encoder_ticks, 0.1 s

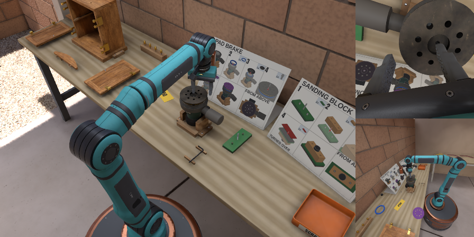R joints 0 -13 104 0 89 -22, 518 -2 219, 0 0 -100, -37 93 0, 62. Base. Camera -327 -559 1084, 54 45 -71, 60 -80 -5
2050,1896,3237,2048,3058,1802,62,0,0,2048

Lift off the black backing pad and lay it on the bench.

2051,1896,3242,2049,3054,1798,62,0,0,2048
